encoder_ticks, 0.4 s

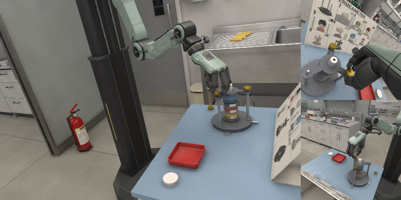R joints 15 15 98 -1 -76 1, 658 -139 175, 0 0 -100, 96 -28 0, 24, tips 20 36 147, 30 79 149, 8 80 149, -14 48 77. Torso joints 825. Base. Camera 1067 -914 562, -65 65 -40, 75 64 -19
2221,2218,3161,2039,1187,2063,24,20,36,147,30,79,149,8,80,149,-14,48,77,825,0,0,2048

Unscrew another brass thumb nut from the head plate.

2220,2219,3159,2038,1187,2064,26,20,34,148,30,78,150,8,78,149,-14,48,80,825,0,0,2048
